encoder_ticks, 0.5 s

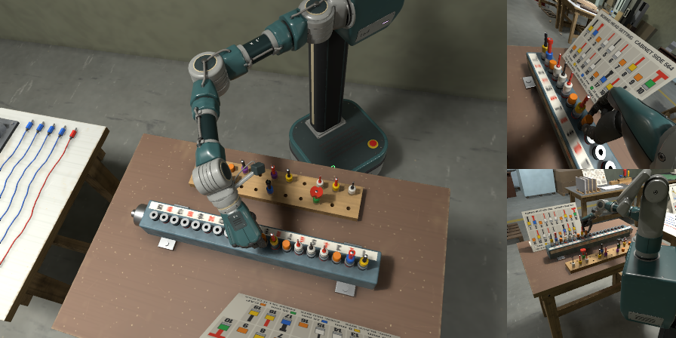R joints 85 93 -82 73 108 -57 -12, 472 -610 911, 7 19 -98, 98 -18 4, 7, tips 16 31 124, 15 61 125, 6 45 62, -10 43 55, -22 42 51. Torso joints 576. Base. Camera 808 -673 1874, -47 13 -87, 49 86 -13
3020,3111,1116,2873,3277,1399,1914,7,16,31,124,15,61,125,6,45,62,-10,43,55,-22,42,51,576,0,0,2048

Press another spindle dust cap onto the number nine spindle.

3005,3111,1102,2873,3293,1424,1903,0,16,44,120,17,48,121,6,45,63,-10,43,55,-21,41,52,576,0,0,2048
